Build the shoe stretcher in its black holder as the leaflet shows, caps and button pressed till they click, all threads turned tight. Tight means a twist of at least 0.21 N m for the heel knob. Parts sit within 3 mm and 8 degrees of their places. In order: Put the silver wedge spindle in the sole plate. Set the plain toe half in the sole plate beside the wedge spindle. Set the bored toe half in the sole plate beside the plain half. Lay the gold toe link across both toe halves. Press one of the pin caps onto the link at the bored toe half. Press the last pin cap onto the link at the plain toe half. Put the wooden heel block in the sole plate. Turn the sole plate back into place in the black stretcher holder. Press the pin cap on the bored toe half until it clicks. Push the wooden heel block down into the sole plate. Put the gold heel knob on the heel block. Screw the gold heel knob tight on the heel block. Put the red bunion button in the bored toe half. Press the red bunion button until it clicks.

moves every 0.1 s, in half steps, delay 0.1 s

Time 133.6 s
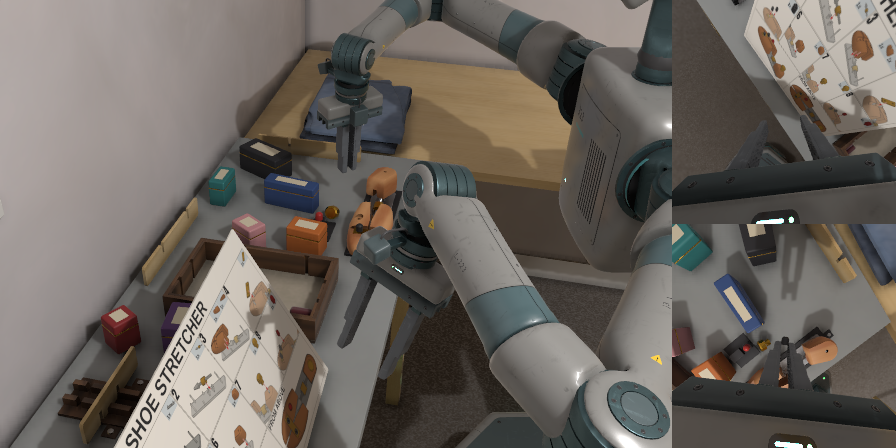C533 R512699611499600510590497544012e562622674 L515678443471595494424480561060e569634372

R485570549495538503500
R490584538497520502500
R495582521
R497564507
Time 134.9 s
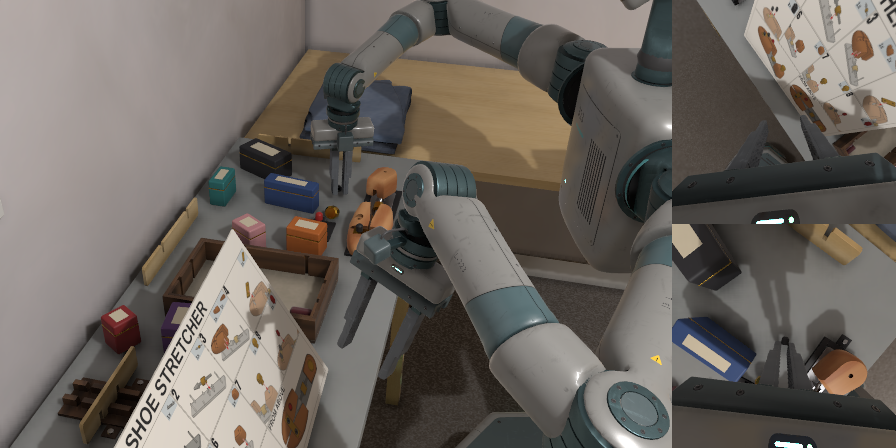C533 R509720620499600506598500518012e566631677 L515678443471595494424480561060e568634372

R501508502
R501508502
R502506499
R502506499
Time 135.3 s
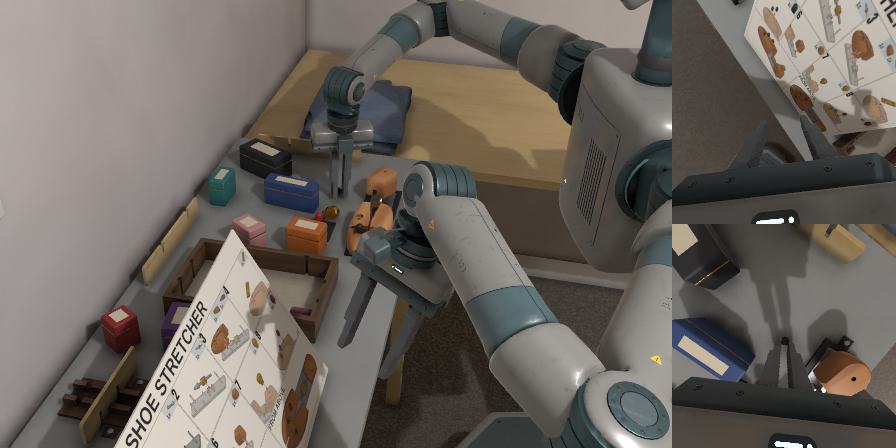C533 R509721620499600506598500518012e566632677 L515678443471595494424480561060e568634372

R502506499
R502508499e491498497
R502508499
R502498499
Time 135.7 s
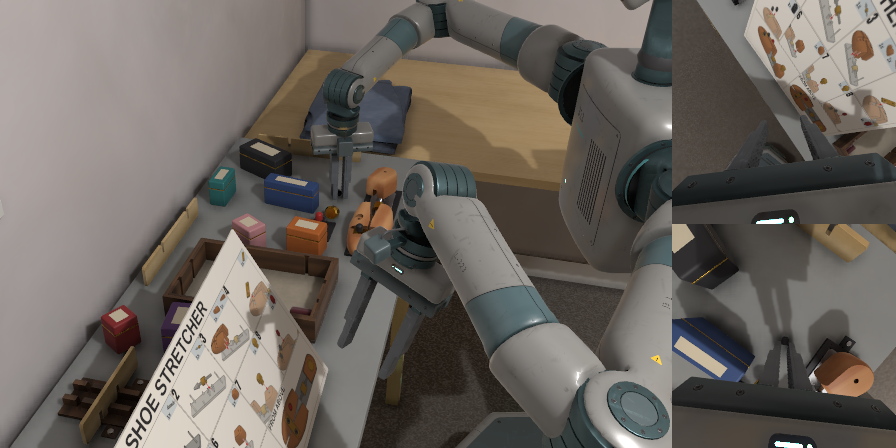C533 R509722620499600506598500518012e566632676 L515678443471595494424480561060e568634372

hold
hold
hold
hold
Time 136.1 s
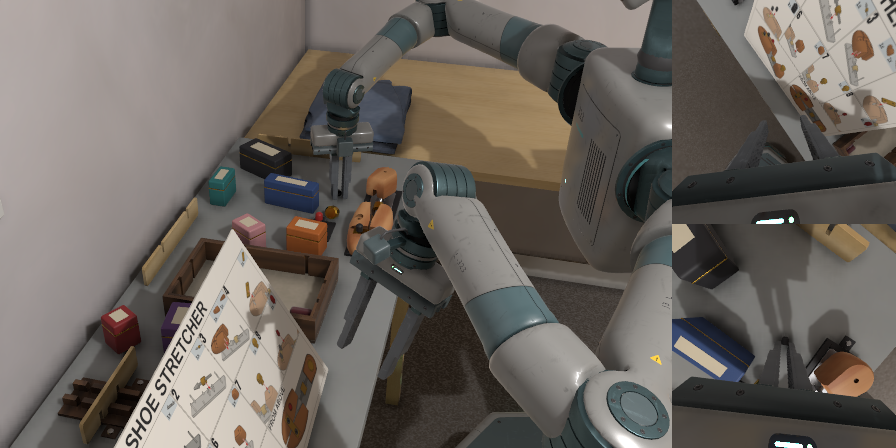C533 R509722620499600506598500518012e565632676 L515678443471595494424480561060e568634372

hold
R503498501500500500510
R503498501500500500516
hold
R502494499
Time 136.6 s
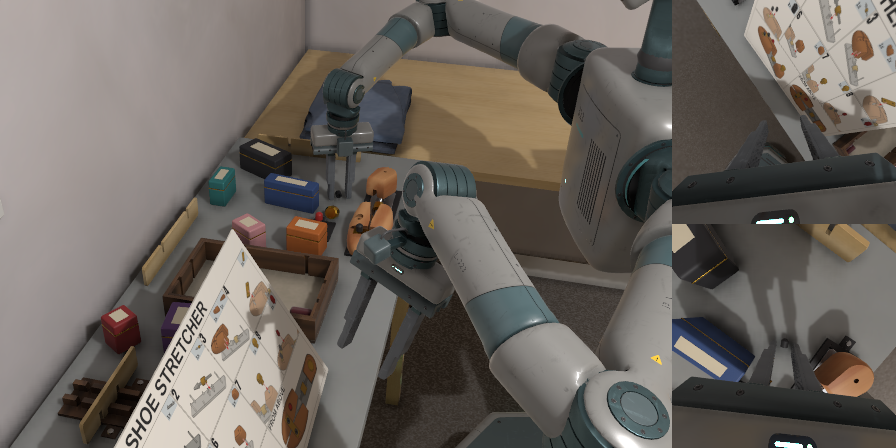C533 R509722620499600506598500518028e566632676 L515678443471595494424480561060e569634372

R502470499
R502442499
R502420499
R503416501
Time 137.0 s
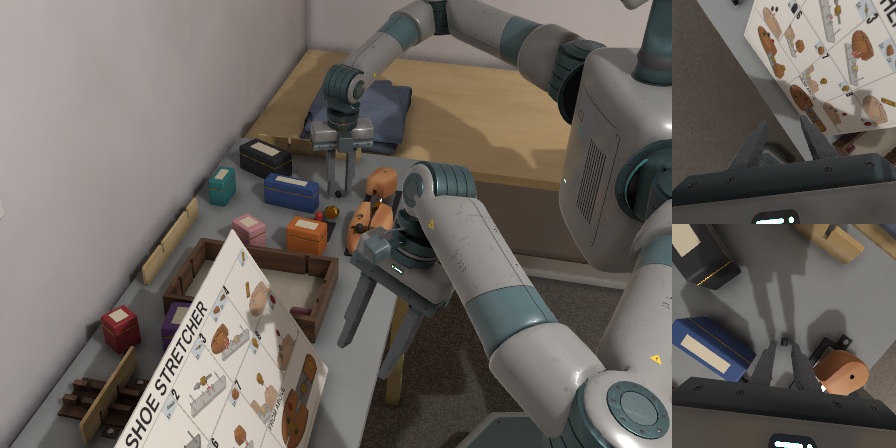C533 R509717620499600506598500518028e567629677 L515678443471595494424480561060e569634372

R503426501
R503442501
R502464499
hold
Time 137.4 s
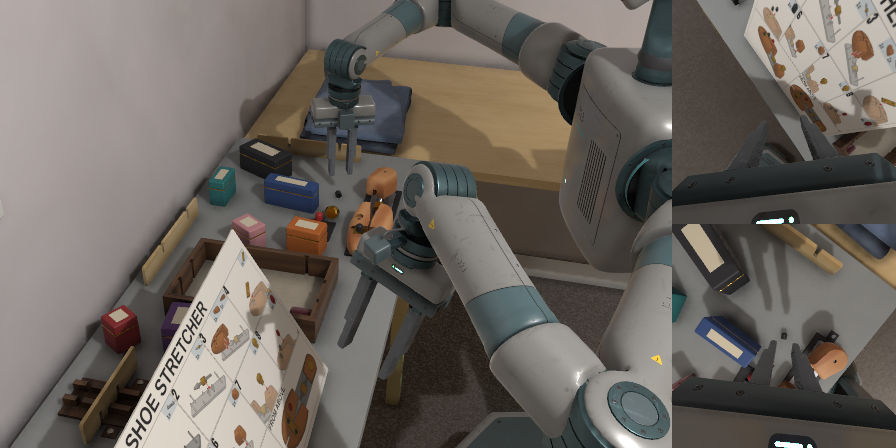C533 R509705620499600506598500518028e568626678 L515678443471595494424480561060e569634372

hold
hold
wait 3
R502508503489500498500
R501516504473500496500
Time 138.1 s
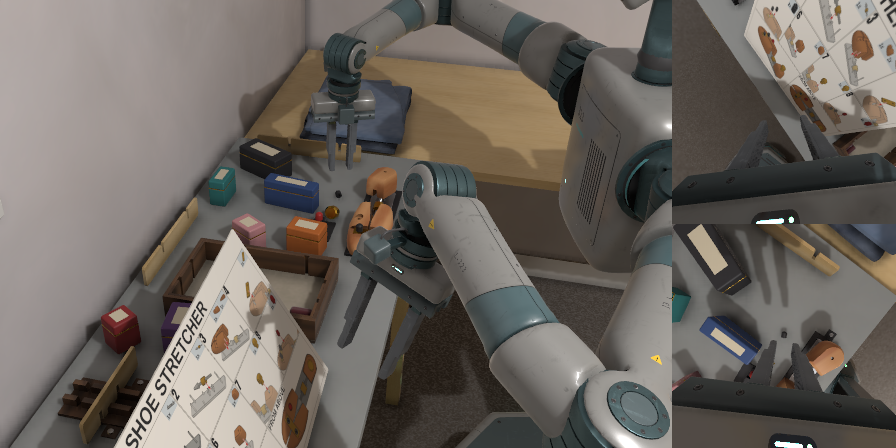C533 R509703620499600506598500518028e568626678 L515678443471595494424480561060e569634372

R502520506456500491500
R502518503443502490500
R503516501436502490500
R499514498433502490500
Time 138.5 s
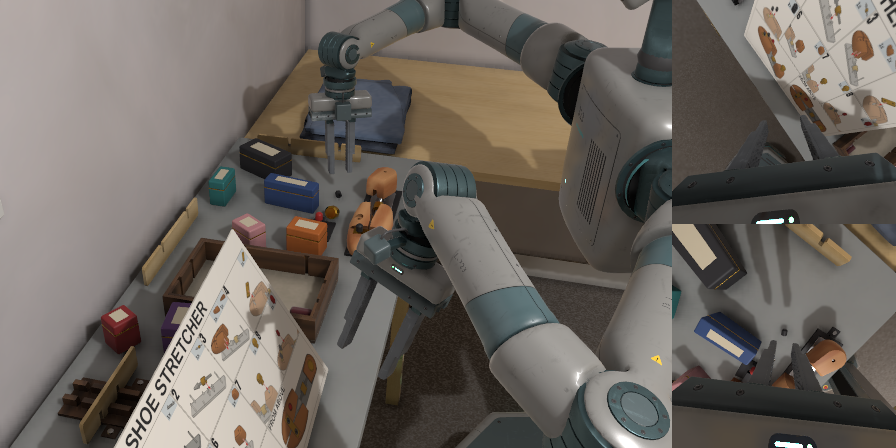C533 R509707621504599485598499518028e575629681 L515678443471595494424480561060e569634372

R499510498434502491500
R497508499438502491500
R500506500447500492500
R501504502457500493500
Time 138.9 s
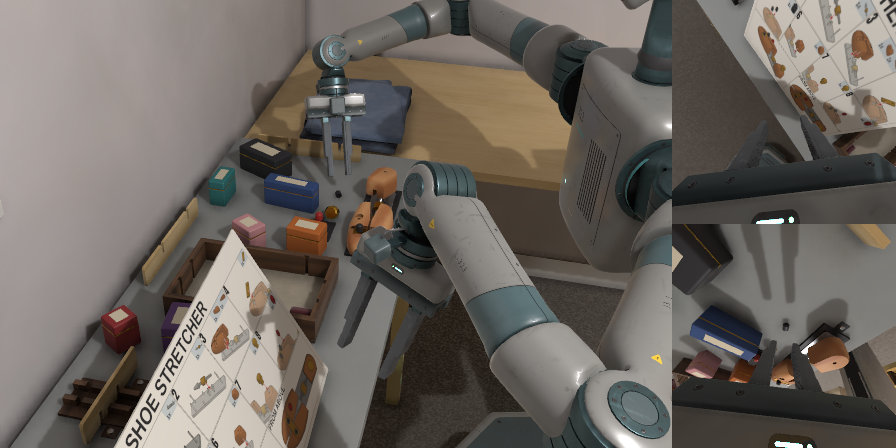C533 R509709621509585448599500517028e582635684 L515678443471595494424480561060e569634372

R501504504468500495500
R499506506479502497500
hold
R503502501496500501500
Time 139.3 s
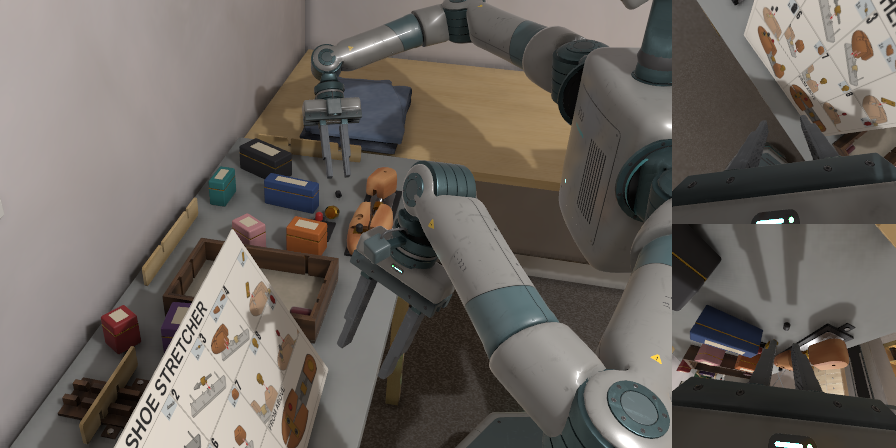C533 R508711622512570430599500516028e581639684 L515678444471595494424480561060e569634372

hold
hold
R502498499
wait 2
R502512499
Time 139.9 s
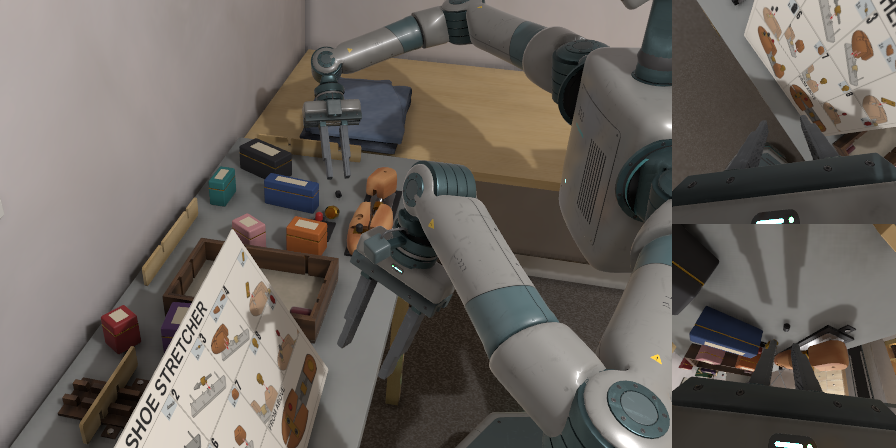C533 R509711622512569429599501517028e581639684 L515678443471595494424480561060e568634372

R502524499501500497500
R502536499
R502536499
R503532501e487506495
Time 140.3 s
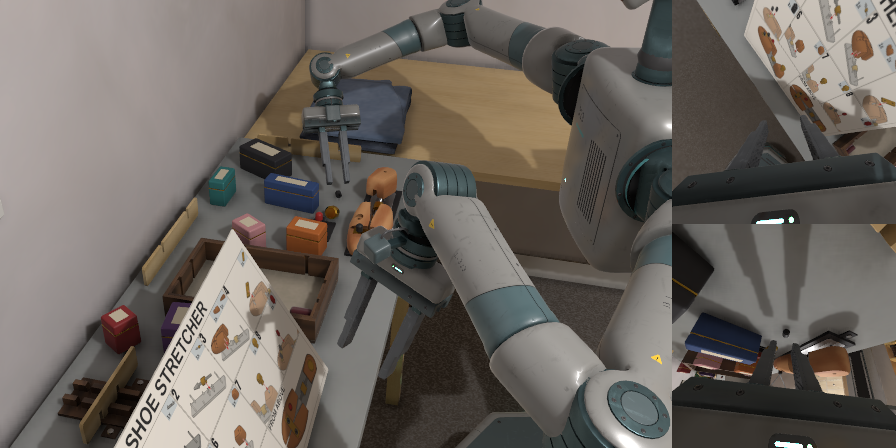C533 R509715622513569429599499517028e580640683 L515678443471595494424480561060e569634372

R503522501
R502512499
hold
hold
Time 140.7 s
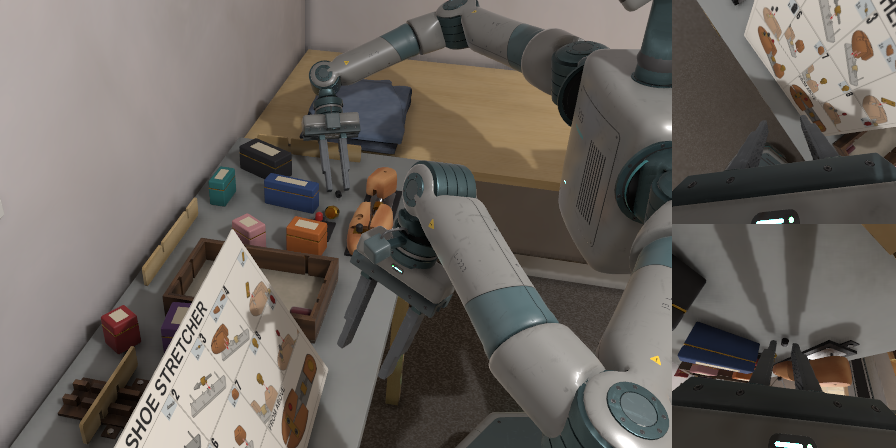C533 R509719622513569429599499517028e579641683 L515678443471595494424480561060e568634372

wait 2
R502500499
R502504499
R502506499
R503506501
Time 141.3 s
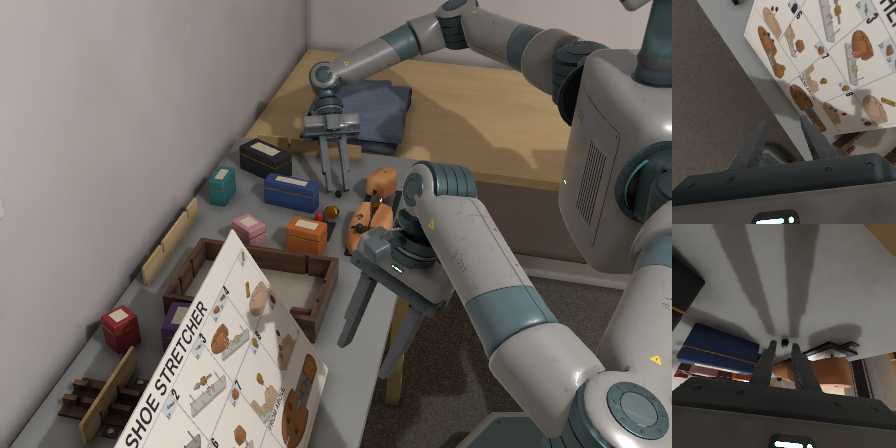C533 R509720622513569429599499517028e579641683 L515678443471595494424480561060e568634372

R503504501
hold
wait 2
R501498497500500500472
hold
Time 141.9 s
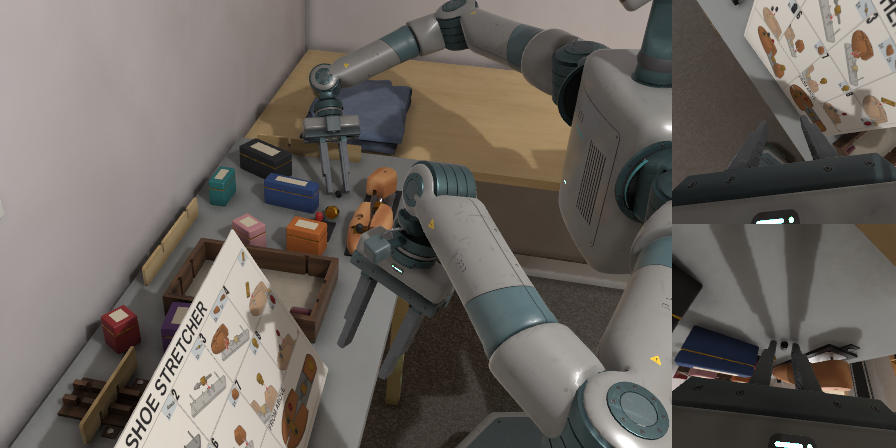C533 R509721622513569429599499517028e578642682 L515678443471595494424480561060e568634372

hold
hold
hold
hold
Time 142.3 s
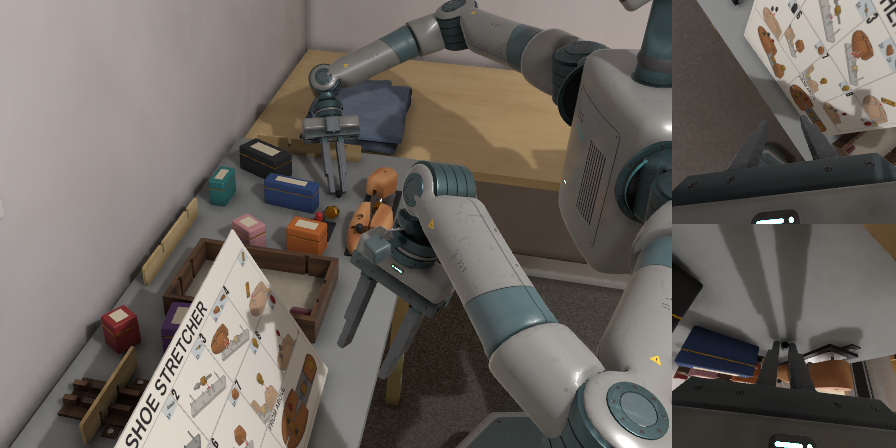C533 R509721622513569429599499517012e578642682 L515678443471595494424480561060e568634372

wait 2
R503470501
R503440501
R503404501502498503500
R504392499504496507500
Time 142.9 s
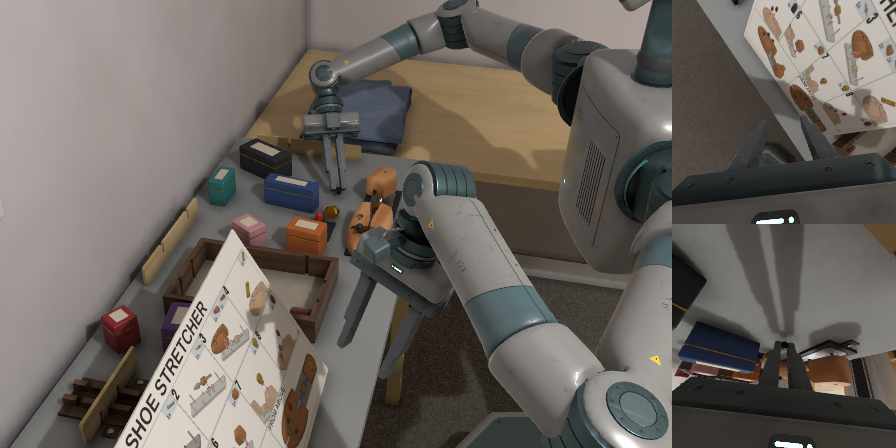C533 R509717622513569429599499517012e579641683 L515678444471595494424480561060e568634372

R504412502515488522500
R501448504525480537500
R498476508533472545500
R497486509538468546500
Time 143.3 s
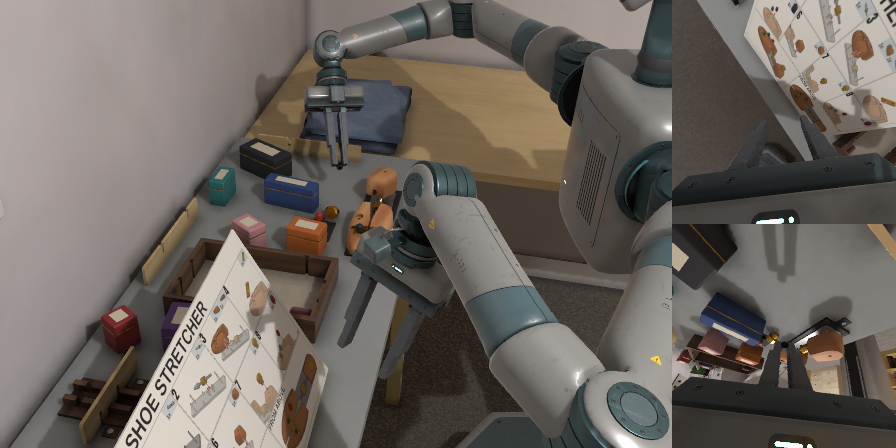C533 R509703623509576435597508523012e585635685 L515678443471595494424480561060e568634372

R497488509540466545500
R497488509542466544500
R498488511545464542500
R501488512546464539500
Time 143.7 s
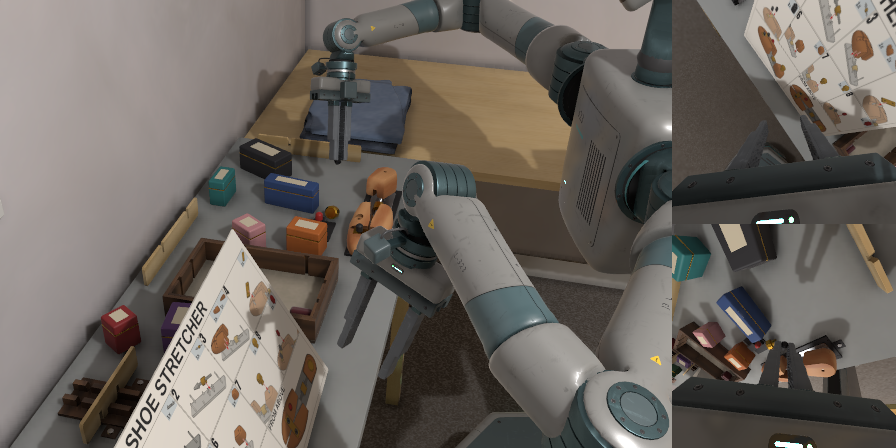C533 R508701625495591458583527548012e590632687 L515678443471595494424480561060e568634372

R502490513548462535500e502486499
R504494514548462533500
R502500513550460531500
R502508513551462529500
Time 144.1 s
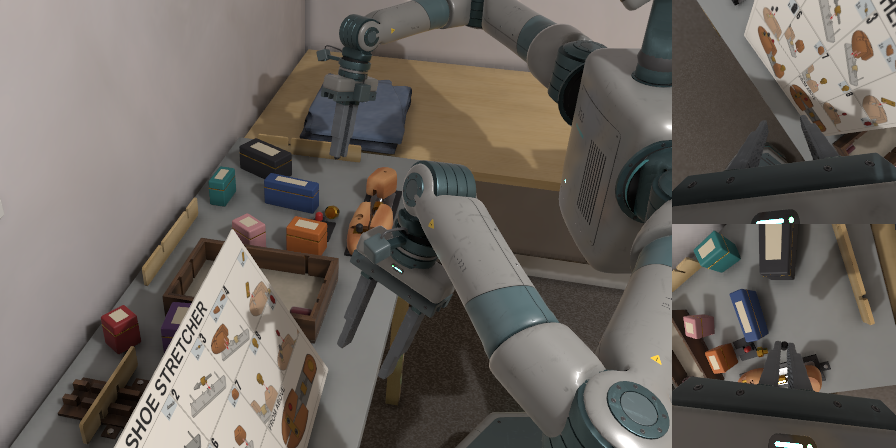C533 R508699627483596480566527570012e591631687 L515678443471595494424480561060e568634372

R499510513553462525500
R499516510553464522500
R501536509544470516500
R502560506531480510500
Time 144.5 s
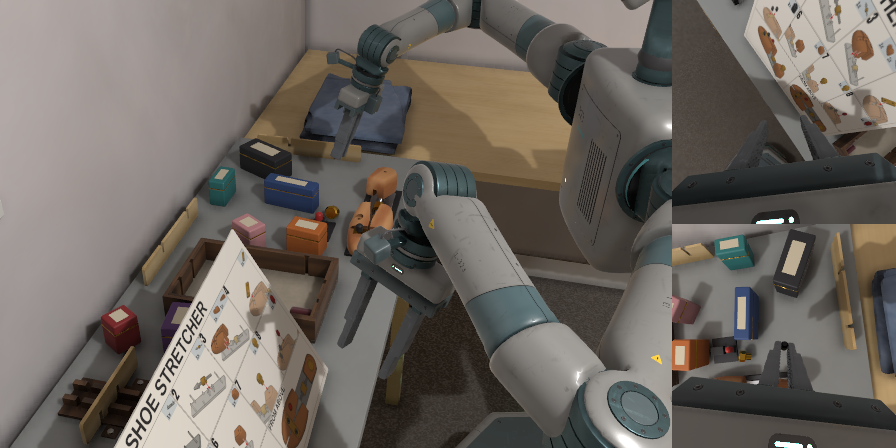C533 R508701629469595504544510589012e588631686 L515678443471595494424480561060e568634372

R503574505
R504576502507496503500e485518496
R503562501501498502500e492512498
R503544501
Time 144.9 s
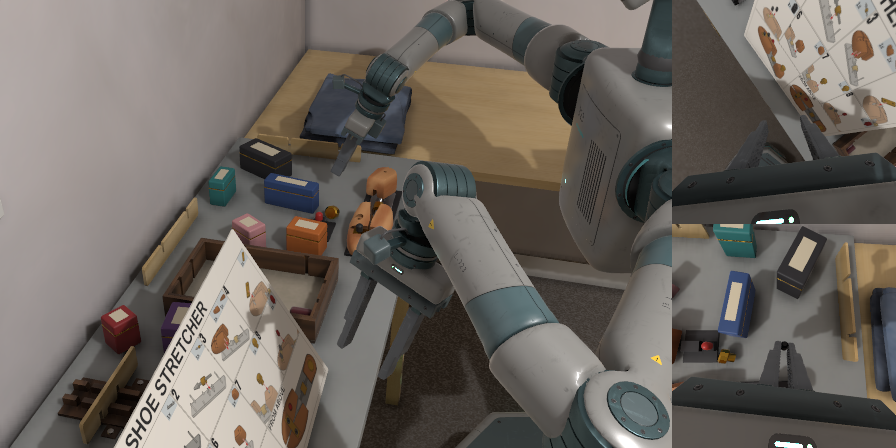C533 R508714630464592515536499593012e584635685 L515678443471595494424480561060e568634372

R502524499
hold
hold
hold
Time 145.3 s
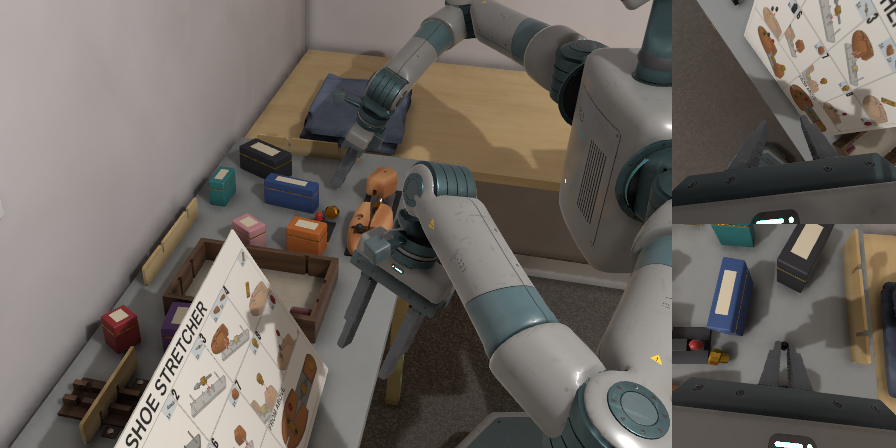C533 R508719630464592514535499594012e584636685 L515678443471595494424480561060e568634372

hold
R503500501
R503504501
R503508501
R502510499
R502510499
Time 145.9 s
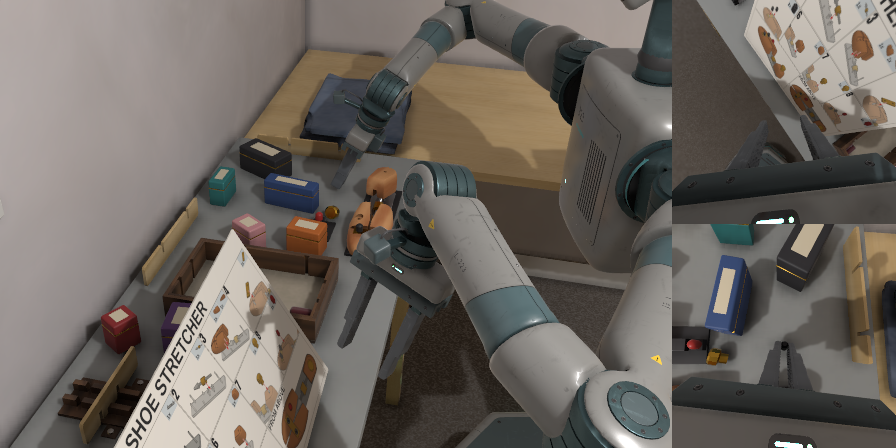C533 R508720630464592514535500594012e584636685 L515678443471595494424480561060e568634372

R502510499
R502510499
R502508499
R502498499
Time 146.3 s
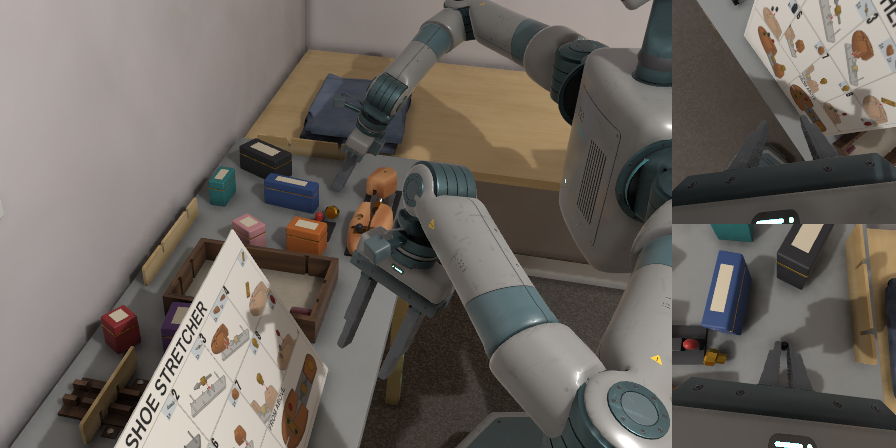C533 R508722630464592515536499593012e583637685 L515678443470595494424480561060e568634372

hold
hold
hold
hold
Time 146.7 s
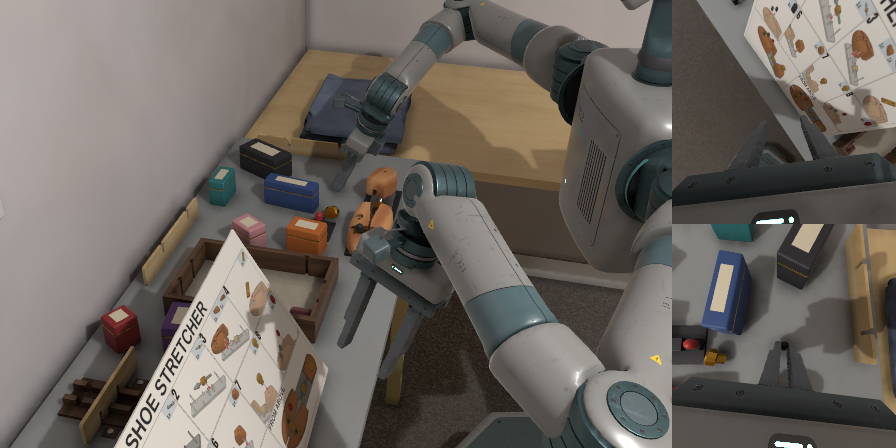C533 R508722630464592514535499594012e583637685 L515678443471595494424480561060e568634372

hold
R502498499500500500510
R502498499500500500516
hold
R503494501
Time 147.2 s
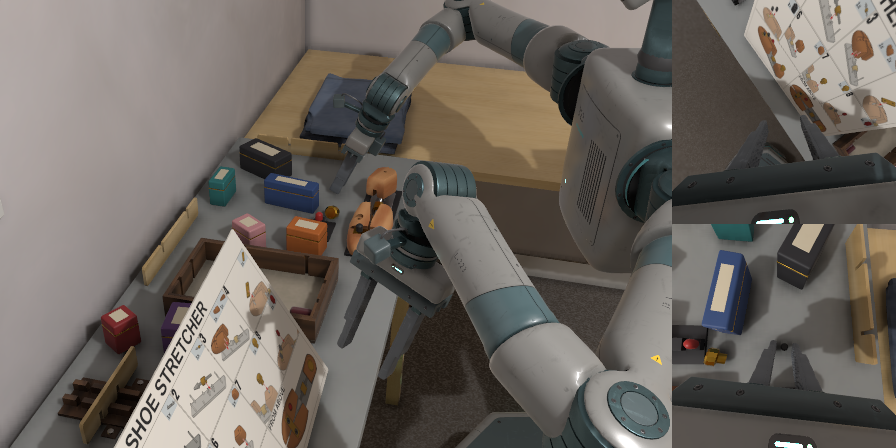C533 R508722630464592514535499594028e583637685 L515678443471595494424480561060e568634372

R503470501
R503442501
R502420499
R502414499
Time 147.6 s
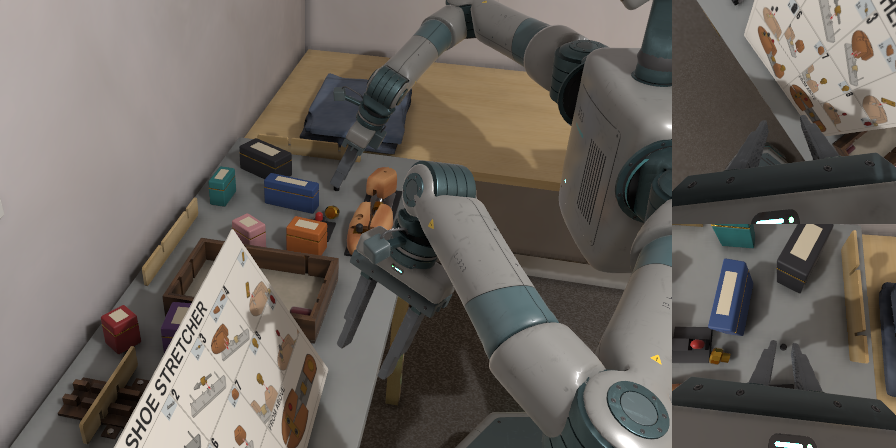C533 R508716630464592514535500594028e584636685 L515678443471595494424480561060e568634372

R500426500
R500442500
R502464499
hold
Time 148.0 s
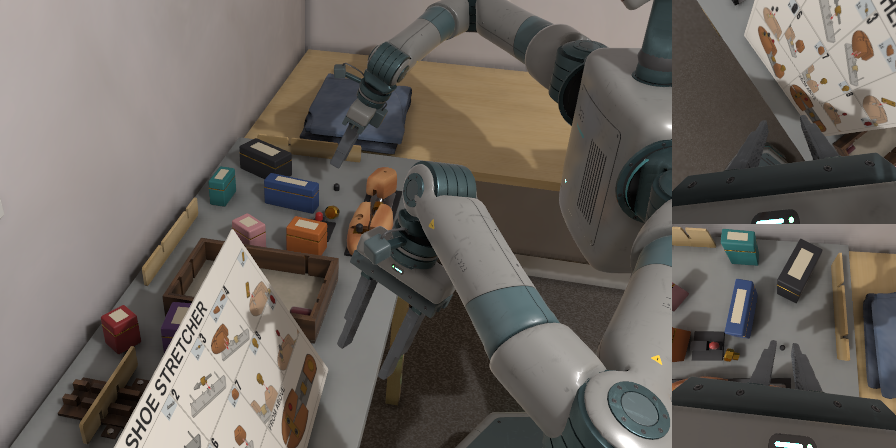C533 R508704630464592514535500594028e586633686 L515678443471595494424480561060e568634372

hold
hold
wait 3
R498522501498500497500
R495546503496498491500
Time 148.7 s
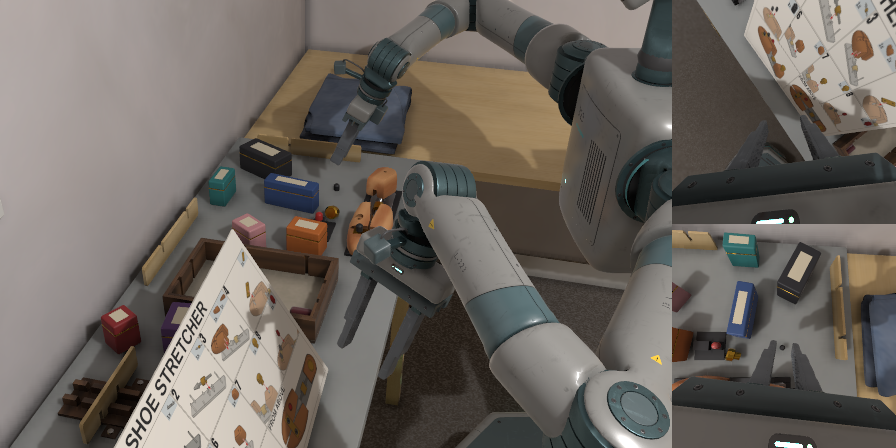C533 R508703630464592514535500594028e586632686 L515678443471595494424480561060e568634372

R493566504494498487500
R492568503493498486500e474508491
R497562502495498489500
R498552501
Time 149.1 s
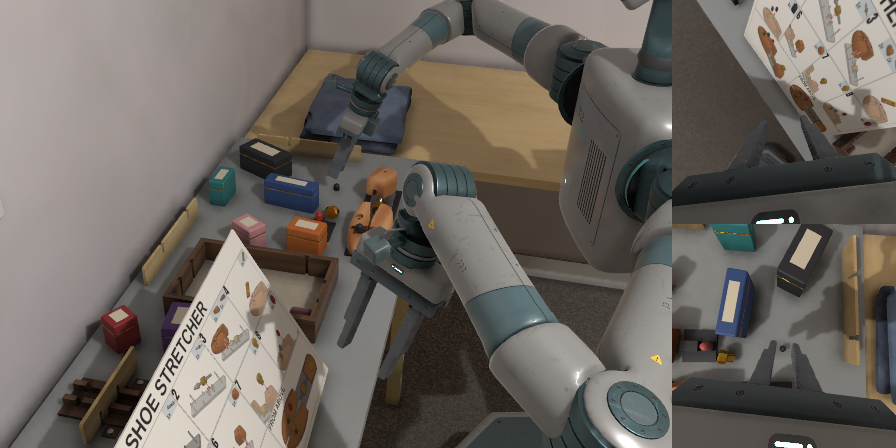C533 R506715631472595510534500594028e583634685 L515678443471595494424480561060e568634372

R502540499
R502528499
R502516499
hold
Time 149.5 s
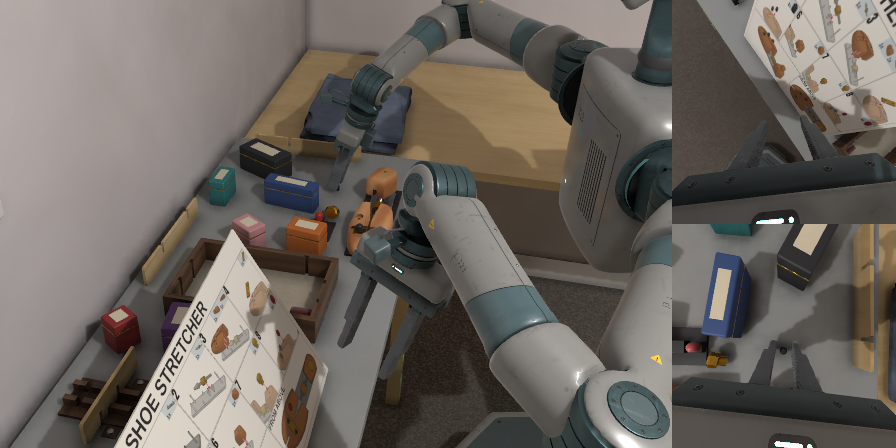C533 R506721631473596510534500594028e581636684 L515678443471595494424480561060e568634372

hold
hold
R503498501500500500472
hold
hold
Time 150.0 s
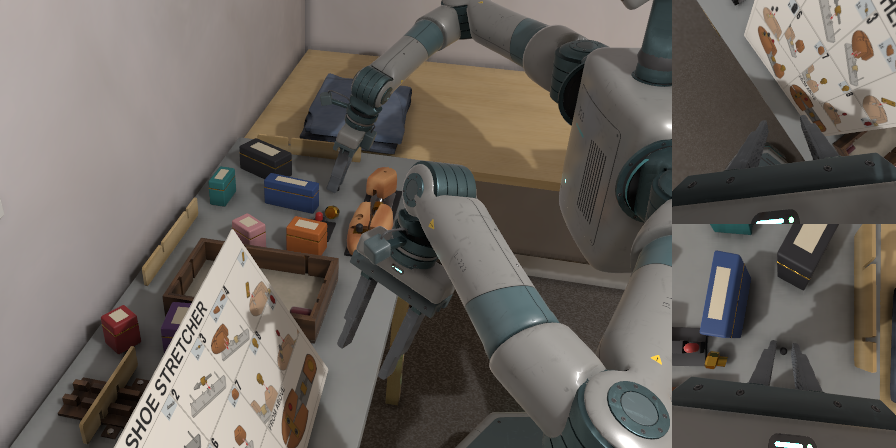C533 R506722631473596510534500594019e581636684 L515678443471595494424480561060e568634372

hold
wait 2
R502468499
R501438497
R504400488
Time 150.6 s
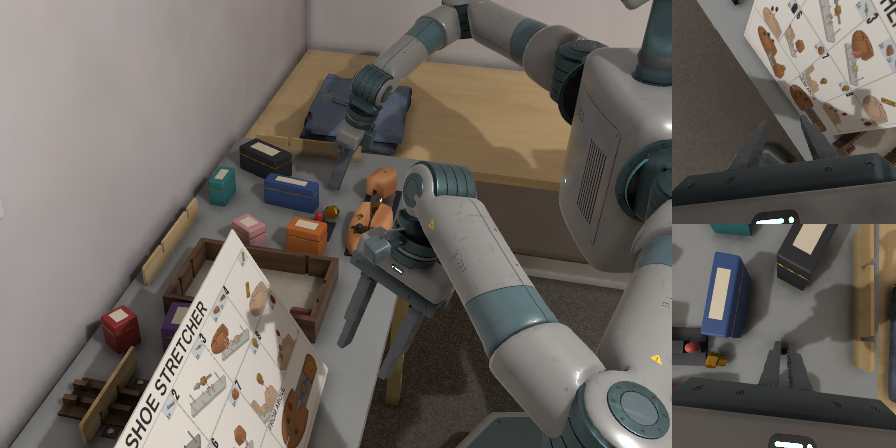C533 R506719631473596510534500594012e582636684 L515678443471595494424480561060e568634372

R510386476502494499500
R519398453504476495500
R526424432503456491500e469470487 Le497502502
R526456424504440488500e462478482
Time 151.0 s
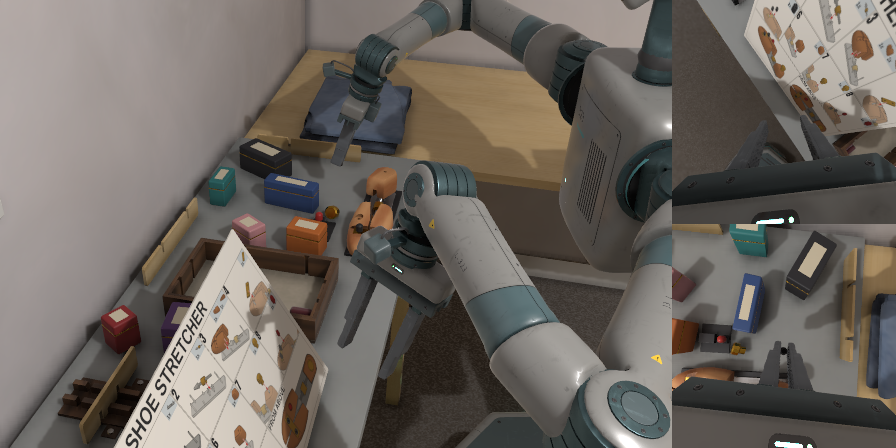C533 R508702626473596509527499596012e582631684 L515678443471595494424480561060e568634372

R526478427504432488500e464480483
R525494433505428489500
R524498436504428492500
R524498438506428494500
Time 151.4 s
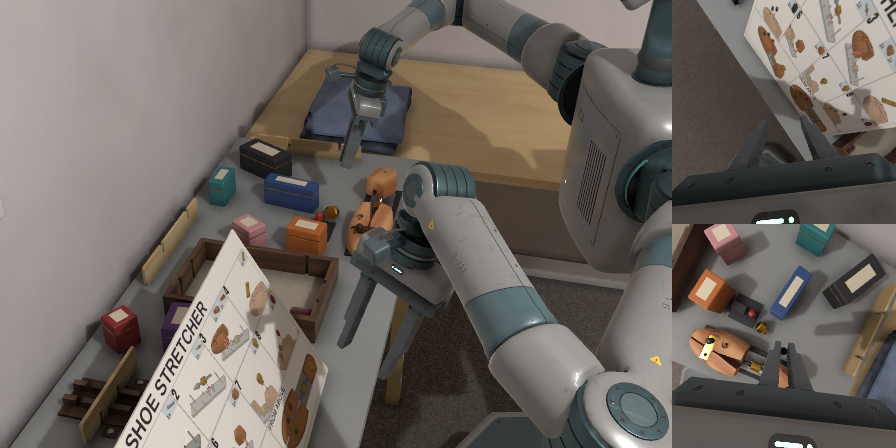C533 R512698613478597502486495599012e577628682 L515678443471595494424480561060e568634372

R524498438504428495500
R522498437502428496500
R524500436502428496500
R524500436499428496500e466496482
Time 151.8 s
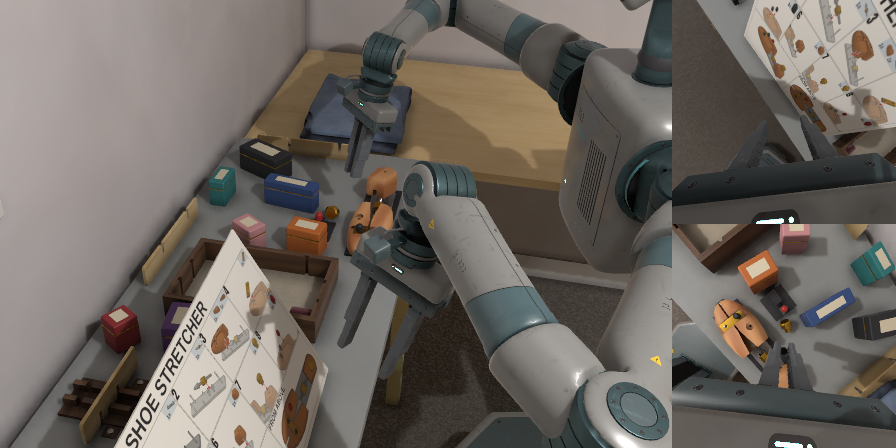C533 R516698602481598495446494584012e572627680 L515678443471595494424480561060e568634372

R525500437498428497500e468496481
R525498437493428497500e474492483
R527498436491428497500e474500483
R525498437489430498500e476506485
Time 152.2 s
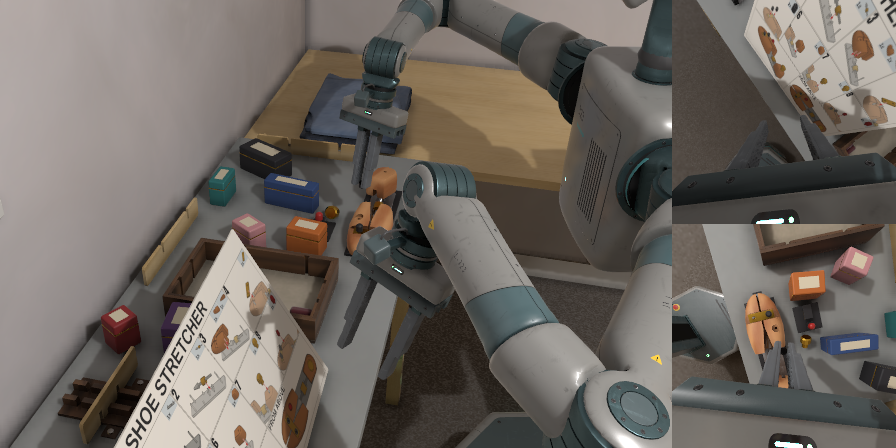C533 R520698590488598486413497549012e565626676 L515679443471595494424480561060e568634372

R526498434486430497500e474508483
R527506433486434500500e471510481 Le499500498
R528512431486440500500
R524526436488454501500
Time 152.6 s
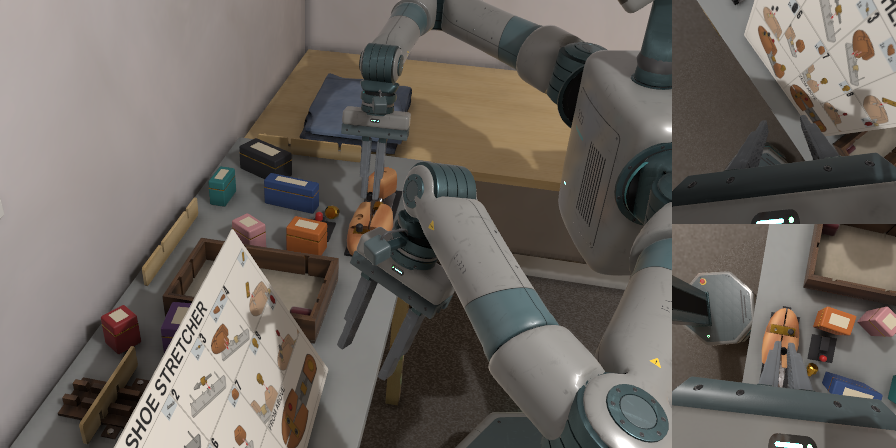C533 R524699580496597476401500515012e562628674 L515679443471595494424480561060e568635372

R522542447490470499500
R514546464
R509538482
R506524494
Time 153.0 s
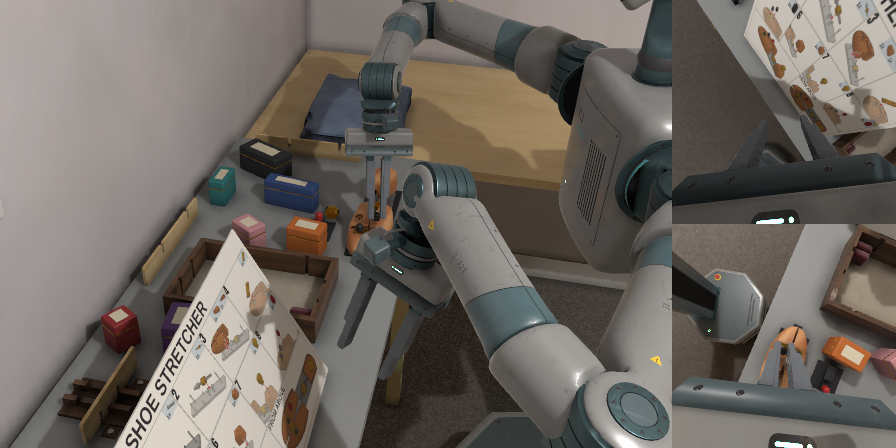C533 R527706571501596471400500497012e556632670 L515679443471595494424480561060e568634372

hold
hold
hold
hold
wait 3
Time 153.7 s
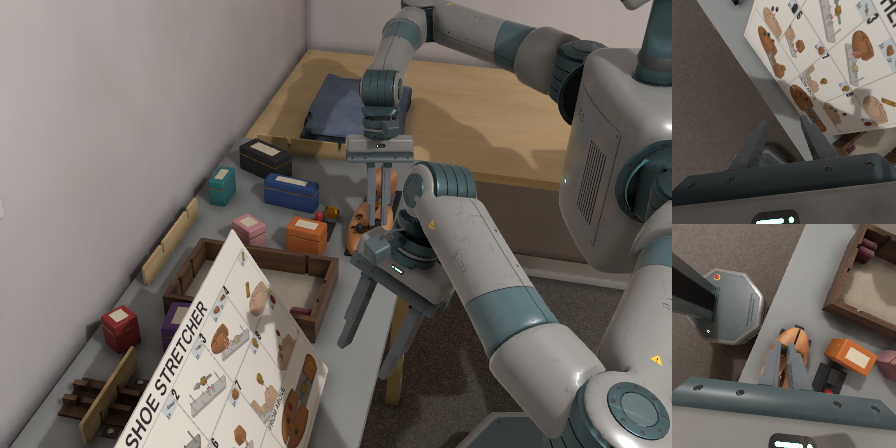C533 R527708571501596471400500497012e556633670 L515678443471595494424480561060e569634372

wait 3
R502500499
R503504501
R503508501
R501510502
R500512500
R502512499
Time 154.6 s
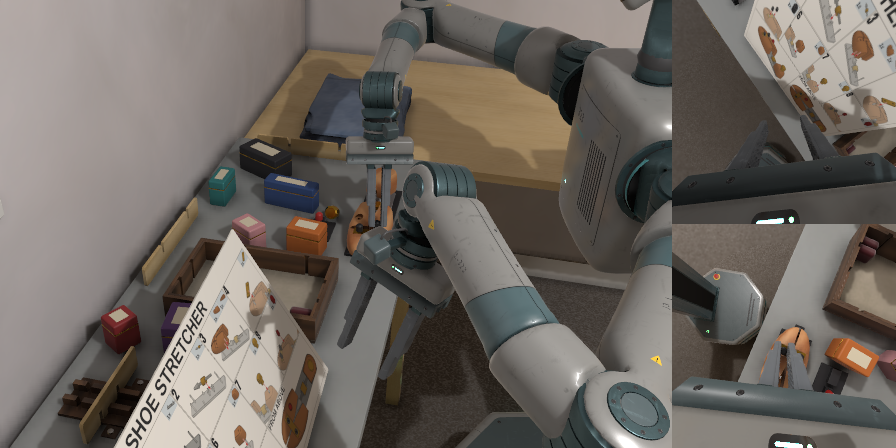C533 R527709571501596471400500497012e556634670 L515678443471595494424480561060e568634372

R502510499
R503510501
R503510501
R502512499
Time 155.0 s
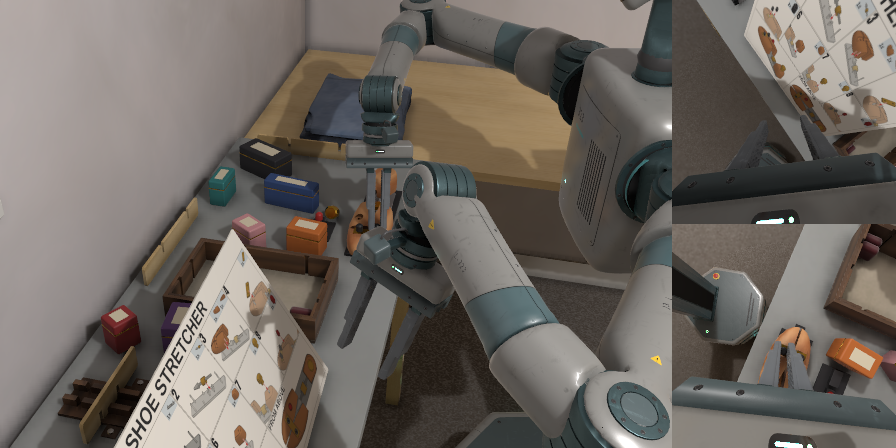C533 R527711571501596471400500497012e556635670 L515678443471595494424480561060e568634372

R500510500
hold
R503498501
hold
